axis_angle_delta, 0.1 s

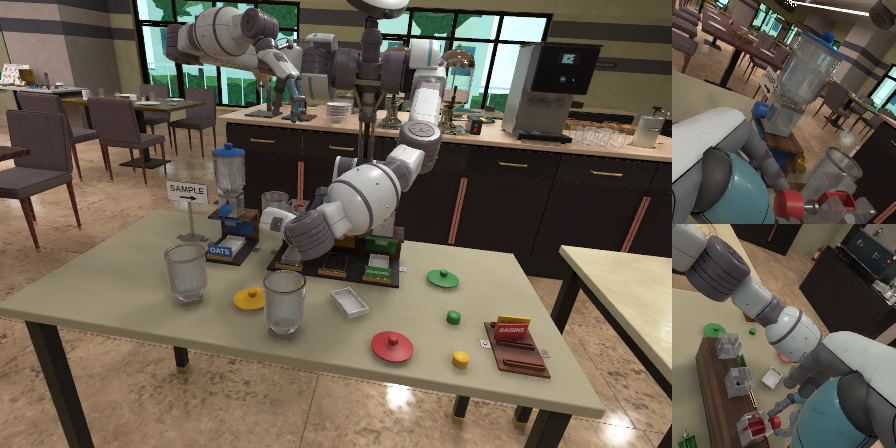R 477 -199 1171, 0 1 -100, 69 72 1, 112, tips 21 -8 153, 30 124 155, 5 124 155. L 654 -136 901, -89 4 -46, 7 100 -3, 14, tips 22 -35 153, 23 -81 154, 9 -56 78. Base. Camera 1546 116 1316, -91 -13 -41, -16 98 6

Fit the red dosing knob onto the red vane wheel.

right position: 0.0 0.1 0.0; gripper: 11.2; thumb: 0.0 0.1 0.0; index: 0.0 0.0 0.0; middle: 0.0 0.0 0.0
left position: -0.7 0.1 0.1; rotation: 0.05 0.71 -0.71 1.5; gripper: 0.0; thumb: 0.1 -0.8 -0.2; index: 0.1 0.7 -0.2; middle: 0.0 0.0 0.0
base: 0.0 0.0 0.0
